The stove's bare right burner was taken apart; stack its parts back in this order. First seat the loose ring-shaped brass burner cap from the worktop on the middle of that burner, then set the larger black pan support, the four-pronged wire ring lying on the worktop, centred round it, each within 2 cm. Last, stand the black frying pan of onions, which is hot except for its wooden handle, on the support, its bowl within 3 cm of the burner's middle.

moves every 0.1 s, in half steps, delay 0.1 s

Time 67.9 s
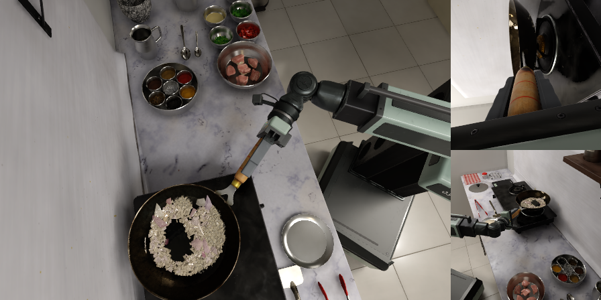C570 R511659289445520419494596529030e572645336

Re496476501
Re498476500
R502466500e498476500
Re498476500
Re496476501
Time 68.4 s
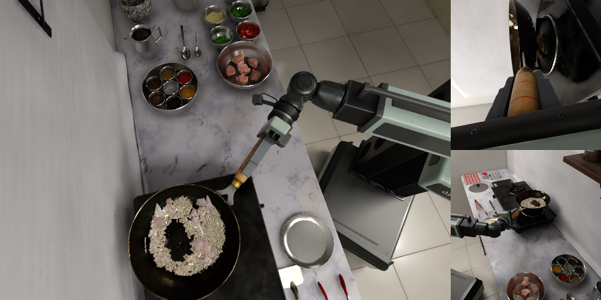C570 R511659289445520419494596529030e572645336

Re496476501
Re496476501
Re496476501
Re498476500
Re498476500
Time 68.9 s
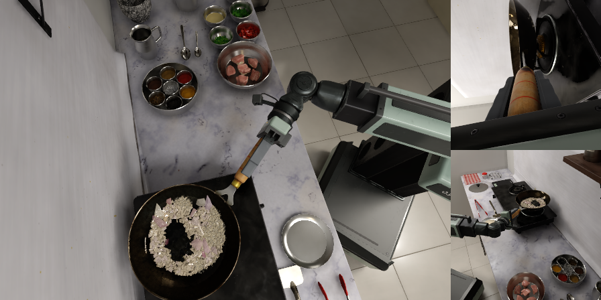C570 R511659289445520419494596529030e572645336

Re498476500
Re498476500
Re496476501
Re496476501
Re496476501
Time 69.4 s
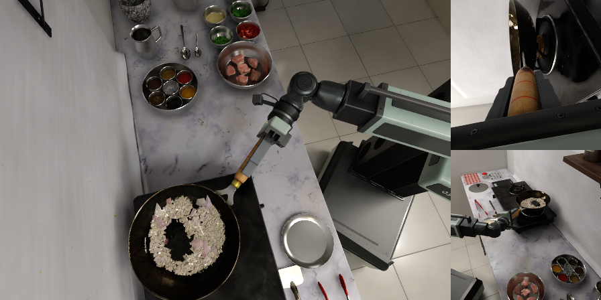C570 R511659289445521419494596529030e572645336

Re496476501
Re496476501
Re496476501
Re498476500
Re498476500
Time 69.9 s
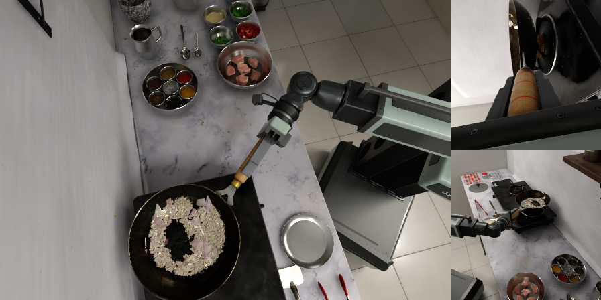C570 R511659289445520419494596529030e572645336

Re498476500
Re498476500
Re496476501
Re496476501
Re496476501
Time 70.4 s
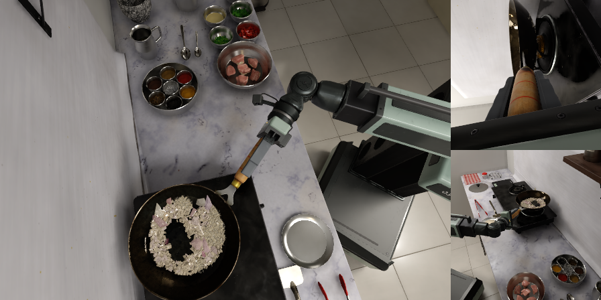C570 R511659289445521419494596529030e572645336

Re496476501
Re498476500
Re498476500
Re498476500
Re498476500
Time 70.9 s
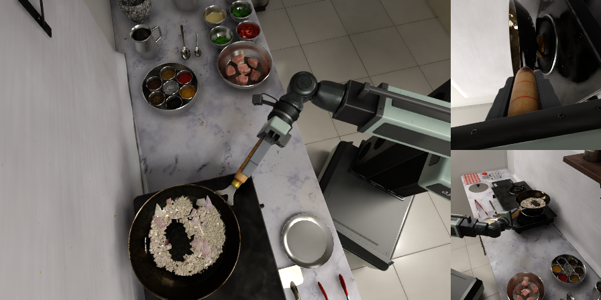C570 R511659289445521419494596529030e571645336

R502474500
R502472498e496484501
Re496474501
R500464500e498464498
Re500466498
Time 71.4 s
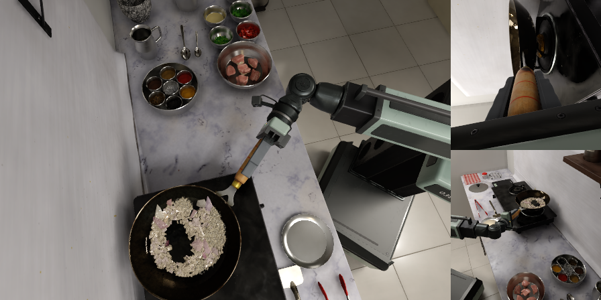C570 R511661289445519418493596527030e571648336

Re498466498
Re498466498
Re498466498
Re498466498
Re498466498
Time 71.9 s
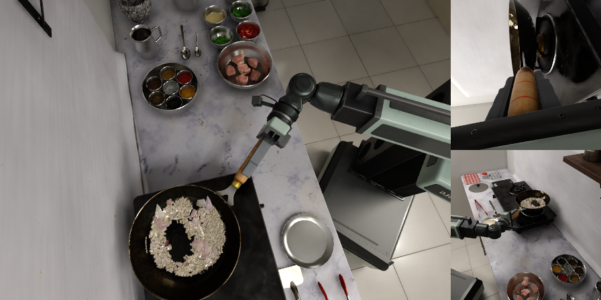C570 R511660289445519419493596527030e571648336

Re500466498
Re498466498
Re498466498
Re498466498
Re498466498
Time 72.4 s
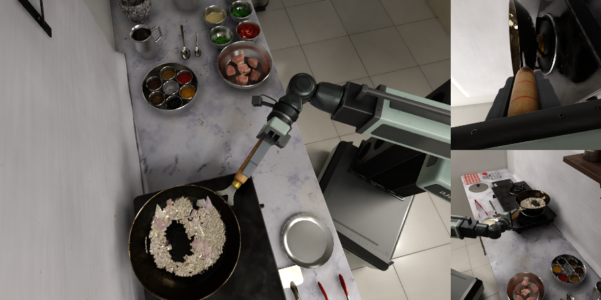C570 R511660289445519419493596527030e571648336

Re498466498
Re498466498
Re498466498
Re498466498
Re498466498
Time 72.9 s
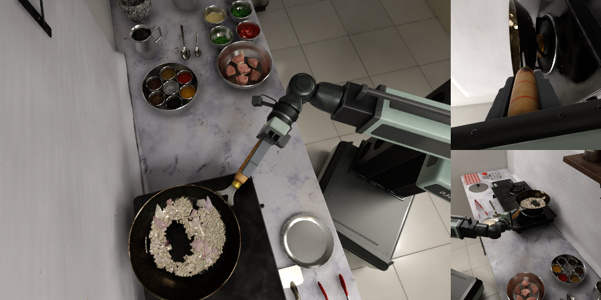C570 R511660289445519419493596527030e571648336

Re498466498
Re498466498
Re498466498
Re498466498
Re498466498
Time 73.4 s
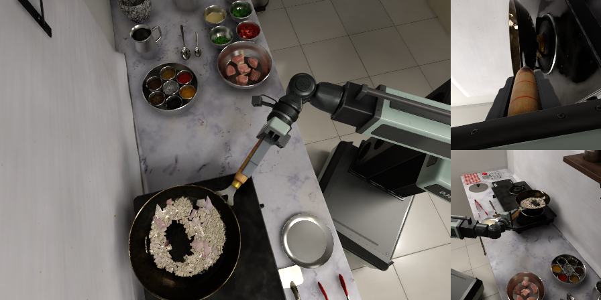C570 R511660289445519419493596527030e571648336

Re498466498
Re498466498
Re498466498
Re500466498
Re500466498
